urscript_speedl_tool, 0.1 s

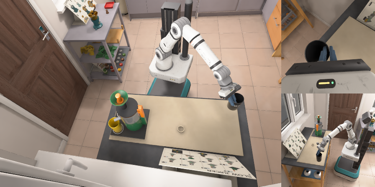R 420 1003 521, 38 80 -46, -81 5 -58, 9. Camera 1153, -13 83 54, 99 16 0

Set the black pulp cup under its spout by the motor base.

speedl(in_tool([-0.082, 0.135, -0.122, -0.18, 0.04, 0.27]), a=5)
rq_move(254)
